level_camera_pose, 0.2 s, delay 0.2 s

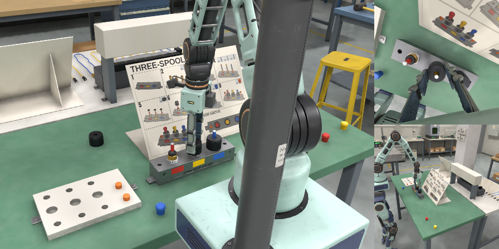R 33 603 939, -1 100 0, 32 0 95, 44. Base. Camera 695, 1 50 87, 100 -2 0
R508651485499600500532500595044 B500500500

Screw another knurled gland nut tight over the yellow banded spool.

R508651485498600500594502533035
